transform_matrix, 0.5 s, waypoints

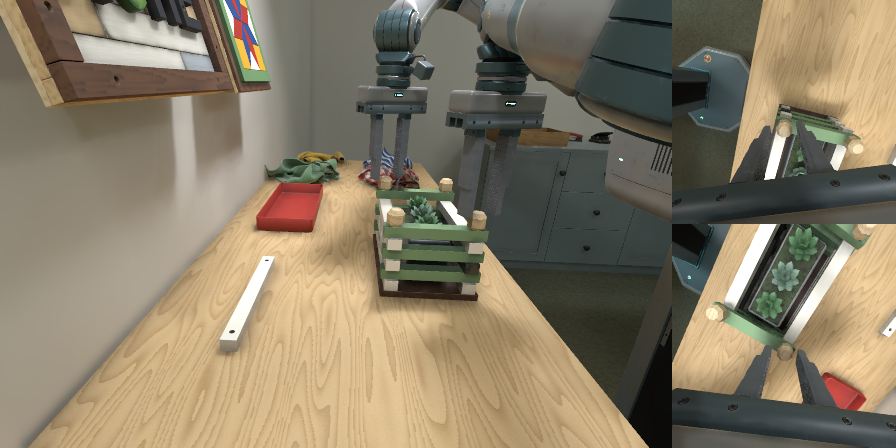R 560 -112 954, 0 0 -100, 93 37 0, 40. L 439 101 954, 0 0 -100, 93 37 0, 40. Base. Camera 644 652 1127, 2 -94 -35, -100 -3 3
right matrix: -0.371 0.929 -0.003 0.560 0.929 0.371 -0.003 -0.112 -0.002 -0.003 -1.000 0.954; gripper: 0.040
left matrix: -0.371 0.929 0.000 0.439 0.929 0.371 0.004 0.101 0.003 0.002 -1.000 0.954; gripper: 0.040
base: 0.000 0.000 0.000

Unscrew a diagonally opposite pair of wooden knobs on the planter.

right matrix: -0.371 0.929 -0.002 0.560 0.929 0.371 -0.002 -0.112 -0.001 -0.003 -1.000 0.936
left matrix: -0.374 0.927 0.004 0.439 0.927 0.374 0.002 0.100 0.000 0.005 -1.000 0.935
